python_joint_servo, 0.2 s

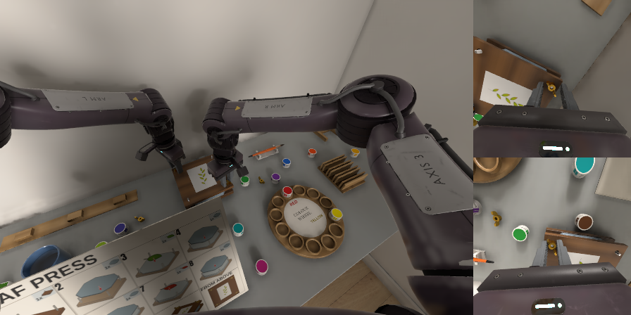R joints 100 5 -112 78 -71 14 125, 510 9 70, 0 0 -100, -62 79 0, 18. L joints 111 24 -135 78 -56 25 -77, 583 200 73, 2 -1 -100, 68 73 0, 34. Torso joints 691. Base. Camera 137 -4 601, 67 -4 -74, -6 -100 0
right.servo_j([1.753, 0.089, -1.959, 1.361, -1.236, 0.247, 2.184])
right.gripper.move(0.018)
left.servo_j([1.942, 0.410, -2.359, 1.369, -0.979, 0.441, -1.352])
left.gripper.move(0.034)
torso.move(0.691)
base.move(0.000, 0.000, 0.000)

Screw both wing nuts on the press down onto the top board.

right.servo_j([1.797, 0.076, -2.019, 1.381, -1.182, 0.296, 1.805])
right.gripper.move(0.041)
left.servo_j([1.869, 0.533, -2.181, 1.435, -1.067, 0.253, -0.994])
left.gripper.move(0.042)
